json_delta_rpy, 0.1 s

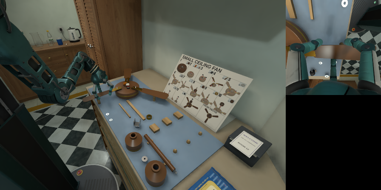R 217 341 77, 4 -9 -100, -100 -5 -3, 71, tips 0 -42 152, 37 21 152, -41 24 152. Base. Camera 441 -378 566, 3 81 -58, 100 -6 -2

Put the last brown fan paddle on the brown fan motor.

{"arm": {"position": {"x": 0.4, "y": 0.3, "z": -0.8}, "rotation": {"roll": -0.1, "pitch": 0.0, "yaw": 0.5}, "grip": 0.38}}
